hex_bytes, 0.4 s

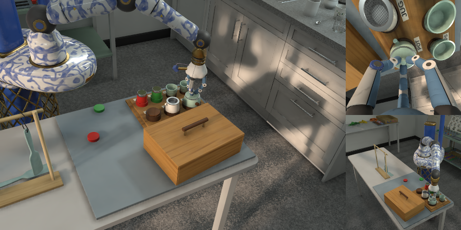R 142 867 1205, -4 100 0, 42 2 91, 11, tips 0 -14 147, 12 7 147, -10 6 147. Base. Camera 979, 4 64 77, 100 -6 0

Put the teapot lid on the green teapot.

7FD807811800800800E2780077883789886B84478B84F834800800800
